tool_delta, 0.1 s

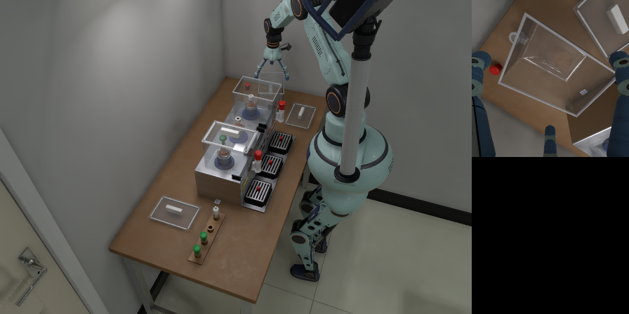R 155 1162 1691, 0 100 0, -7 0 -100, 142, tips 0 -87 144, 75 44 144, -75 43 144. Base. Camera 2078, -1 72 69, 100 2 0

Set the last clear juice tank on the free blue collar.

R500500501500500500500t500499500i500500500m500500500 B500500500
